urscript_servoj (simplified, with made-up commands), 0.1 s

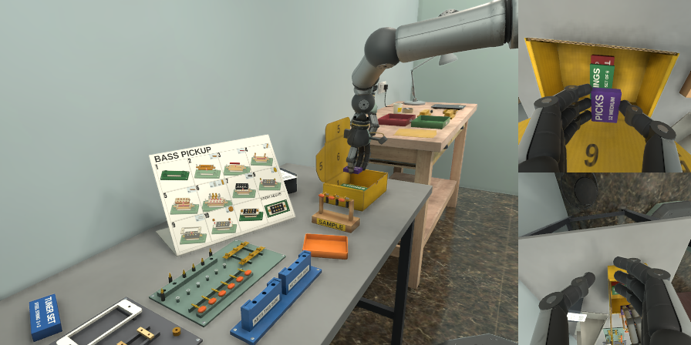R joints 98 30 -126 69 -53 26 -44, 648 -243 185, 1 21 -98, -100 3 0, 28, tips 0 -23 145, 23 22 147, 0 22 147, -23 22 146. L joints 82 7 -106 72 -67 -6 64, 578 6 120, 9 -4 -100, 2 100 -3, 39, tips 0 30 145, 23 -27 147, 0 -27 147, -23 -26 147. Torso joints 862. Base. Camera 112 1217 516, 57 -76 -31, -81 -59 -4
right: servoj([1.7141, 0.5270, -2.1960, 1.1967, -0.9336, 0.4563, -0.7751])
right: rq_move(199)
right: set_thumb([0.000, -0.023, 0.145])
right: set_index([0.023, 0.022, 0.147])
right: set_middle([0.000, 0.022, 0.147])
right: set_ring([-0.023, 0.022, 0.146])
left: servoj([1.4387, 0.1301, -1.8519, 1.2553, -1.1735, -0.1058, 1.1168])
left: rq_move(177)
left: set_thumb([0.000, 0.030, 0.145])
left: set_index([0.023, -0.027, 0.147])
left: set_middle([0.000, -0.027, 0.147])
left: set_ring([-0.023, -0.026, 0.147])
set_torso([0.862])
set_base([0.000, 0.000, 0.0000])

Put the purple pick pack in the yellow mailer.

right: servoj([1.7137, 0.5265, -2.1964, 1.1947, -0.9336, 0.4577, -0.7760])
right: rq_move(197)
right: set_thumb([0.000, -0.024, 0.145])
right: set_index([0.023, 0.022, 0.146])
left: servoj([1.4093, 0.1037, -1.8654, 1.2056, -1.1490, -0.1117, 1.0963])
left: rq_move(206)
left: set_thumb([0.000, 0.021, 0.143])
left: set_index([0.023, -0.022, 0.146])
left: set_middle([0.000, -0.023, 0.146])
left: set_ring([-0.023, -0.020, 0.146])
set_base([0.000, 0.000, -0.0001])
